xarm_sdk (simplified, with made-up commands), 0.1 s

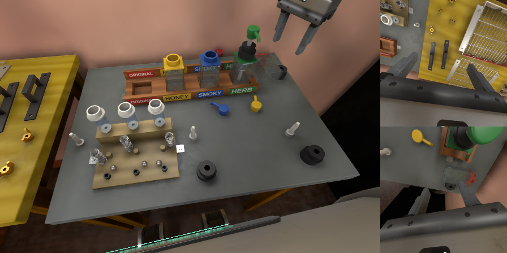R 491 -357 953, 2 -6 -100, 92 39 0, 64. L 412 372 1106, 0 0 -100, 0 100 0, 110. Base. Head -11 56. Camera 109 -14 1211, 55 -11 -83, -20 -98 0
right.set_servo_cartesian([491.1, -357.3, 953.2, -179.9, 3.7, 112.7])
right.set_gripper_position(492)
left.set_servo_cartesian([412.1, 372.3, 1106.3, 180.0, 0.0, -179.9])
left.set_gripper_position(850)
base.move(0.0, 0.0, 0.0)
head.move(-11.4, 56.1)

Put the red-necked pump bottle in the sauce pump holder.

right.set_servo_cartesian([517.0, -363.7, 935.2, -179.8, 4.4, 135.7])
left.set_servo_cartesian([412.2, 372.2, 1106.3, 180.0, 0.0, -179.9])
base.move(-0.3, 0.0, 0.0)
